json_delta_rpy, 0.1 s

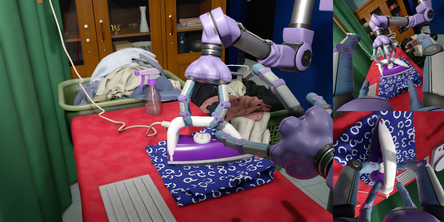R 588 -193 130, 33 16 -93, 94 2 34, 75, tips 0 -47 179, 48 0 179, 0 47 179, -46 0 179. L 604 46 220, -34 -94 0, -91 33 26, 195, tips 0 110 179, 110 0 179, 0 -110 179, -110 0 179. Camera 1121 437 491, -51 -77 -37, -82 56 -4

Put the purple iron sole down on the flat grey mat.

{"right": {"position": {"x": 0.3, "y": -1.3, "z": -0.5}, "rotation": {"roll": 1.5, "pitch": 1.5, "yaw": 0.8}, "grip": 0.40}}
